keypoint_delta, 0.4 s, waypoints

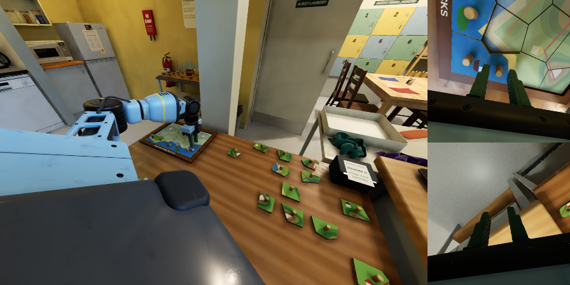R 427 272 -237, 0 100 0, -56 0 83, 30. L -106 468 604, 0 100 0, 43 0 90, 30. Base. Head 56 38. Camera 513, 0 61 79, 100 0 0

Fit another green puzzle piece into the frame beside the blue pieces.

R500500500 L545477360443498506479497496 B500500500 E500500
